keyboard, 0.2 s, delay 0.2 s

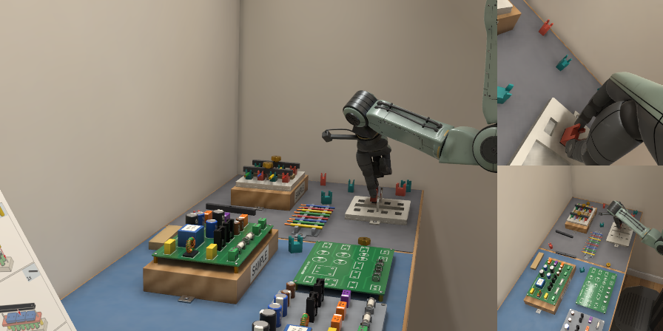R 341 420 1700, 20 98 -4, 31 -2 95, 9, tips 21 36 148, 21 74 150, 8 54 76, -14 51 67. Base. Camera 1320, 0 21 98, 100 -2 0

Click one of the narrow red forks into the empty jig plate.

> a1 f3 s1 x9
